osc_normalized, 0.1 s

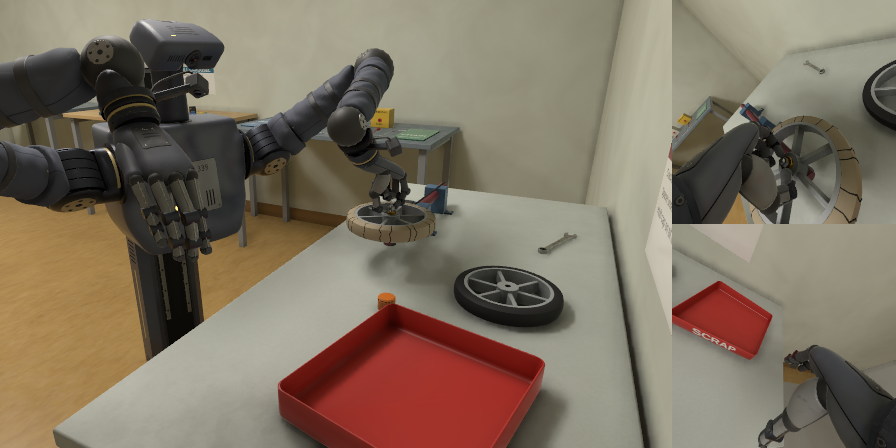R 530 -210 222, 0 0 -100, 100 0 0, 96, tips 15 -12 123, 21 106 124, 4 106 125, -13 107 122, -28 104 102. L 438 288 114, 0 5 -100, 0 -100 -5, 8, tips 18 -30 107, 18 -64 108, 6 -43 74, -10 -40 65, -22 -39 59. Base. Camera 1069 -427 434, -70 62 -35, 66 75 0

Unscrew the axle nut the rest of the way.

[0.000, 0.000, 0.000, 0.000, 0.000, 0.000, -1.00, 0.000, 0.000, 0.000, 0.000, 0.000, 0.000, 0.000, 0.000, 0.000, 0.000, 0.000, 0.000, 0.000, 0.000, 0.000, 0.007, 0.001, 0.001, -0.008, -0.008, -0.314, 0.83, 0.000, 0.000, 0.000, 0.000, 0.000, 0.000, 0.000, 0.000, 0.000, 0.000, 0.000, 0.000, 0.000, 0.000, 0.000, 0.000, 0.000, 0.000]
